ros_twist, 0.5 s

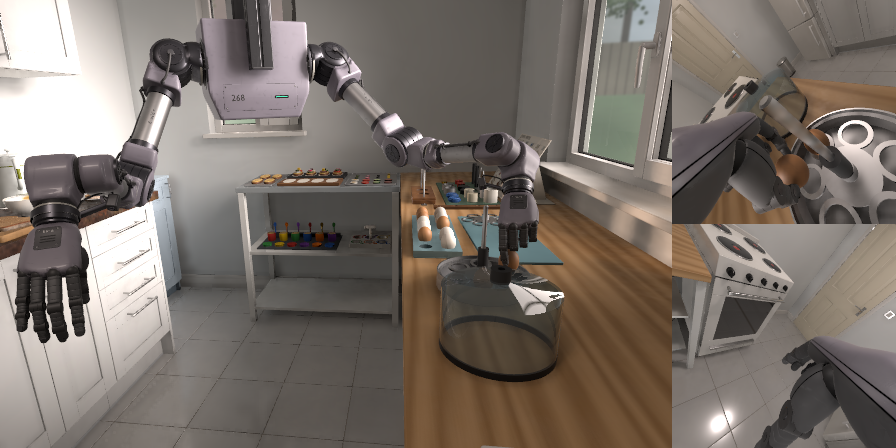R 592 -424 986, 0 0 -100, 100 0 0, 96, tips 15 -12 123, 26 105 124, 5 106 125, -16 106 122, -40 102 103. L 621 405 945, 6 7 -100, -68 74 1, 22, tips 14 -21 124, 23 -71 125, 5 -45 63, -12 -42 56, -28 -40 51. Base. Camera 1282 -264 1276, -90 35 -27, 37 93 -4

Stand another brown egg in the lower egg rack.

right_twist: {linear: {x: 0.000, y: 0.000, z: 0.000}, angular: {x: 0.00, y: 0.00, z: 0.00}}
right_gripper: {position: 0.096}
right_thumb: {thumb_x: 0.000, thumb_y: 0.000, thumb_z: 0.000}
right_index: {index_x: 0.000, index_y: 0.000, index_z: 0.000}
right_middle: {middle_x: 0.000, middle_y: 0.000, middle_z: 0.000}
right_ring: {ring_x: 0.000, ring_y: 0.000, ring_z: 0.000}
right_little: {little_x: 0.000, little_y: 0.000, little_z: 0.000}
left_twist: {linear: {x: -0.001, y: 0.002, z: -0.031}, angular: {x: 0.00, y: 0.00, z: 0.00}}
left_gripper: {position: 0.007}
left_thumb: {thumb_x: 0.000, thumb_y: 0.000, thumb_z: 0.000}
left_index: {index_x: 0.000, index_y: 0.000, index_z: 0.000}
left_middle: {middle_x: 0.000, middle_y: 0.000, middle_z: 0.000}
left_ring: {ring_x: 0.000, ring_y: 0.000, ring_z: 0.000}
left_little: {little_x: 0.000, little_y: 0.000, little_z: 0.000}
cmd_vel: {linear: {x: 0.000, y: 0.000}, angular: {z: 0.000}}
